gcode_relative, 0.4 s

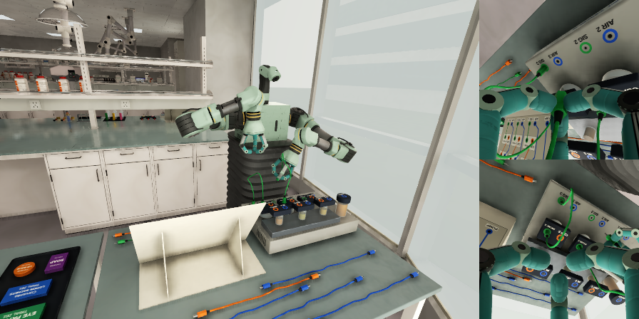R 363 -202 348, 0 8 -100, 1 100 8, 19, tips 0 -18 131, 14 8 131, -14 9 130. L 350 -60 202, -4 -48 -88, 8 87 -48, 8, tips 0 14 132, 10 -6 131, -9 -5 131. Base. Camera 1248 -634 658, -87 36 -33, 37 93 4

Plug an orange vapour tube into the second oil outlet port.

T1 G91 G1 X-12.4 Y-81.2 Z-47.5 A-0.7 B-0.9 C15.4 S25.7
T2 G91 G1 X-1.7 Y6.3 Z-29.2 A13.1 B-2.8 C0.3 S0.0
